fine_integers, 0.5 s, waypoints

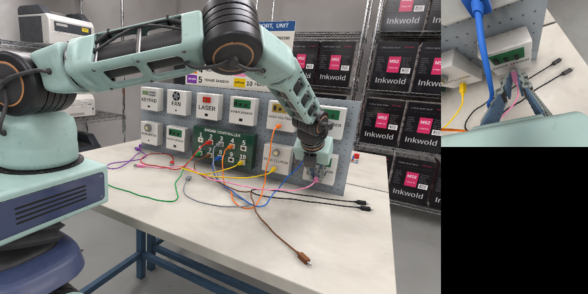R 658 -407 78, 70 -2 -72, -2 -100 1, 15. Base. Camera -256 -544 369, 85 46 -24, 49 -87 7
65776,-40658,7837,28909,-223,11765,1493,0,0,0

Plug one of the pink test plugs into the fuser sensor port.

67418,-40702,7921,28871,-222,11862,0,-5,2,0
